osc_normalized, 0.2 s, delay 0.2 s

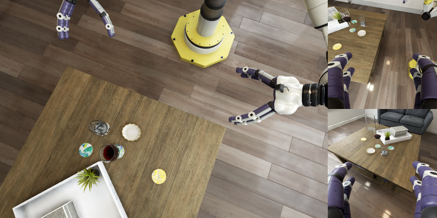R 711 -529 788, 75 32 -58, 44 -90 7, 202, tips 29 -117 235, 29 116 235, -29 116 235, -29 -116 235. L 758 268 779, 8 -73 -68, -99 -16 5, 202, tips 29 117 235, 29 -117 234, -29 -117 234, -29 117 234. Camera 1098 26 1592, -19 -8 -98, -35 94 -1

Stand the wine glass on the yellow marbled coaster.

[0.000, 0.000, -0.043, 0.000, 0.000, 0.000, -1.00, 0.000, 0.000, 0.000, 0.000, 0.000, 0.000, 0.000, 0.000, 0.000, 0.000, 0.000, 0.000, 0.001, 0.001, -0.044, 0.000, 0.000, 0.000, -1.00, 0.000, 0.000, 0.000, 0.000, 0.000, 0.000, 0.000, 0.000, 0.000, 0.000, 0.000, 0.000]
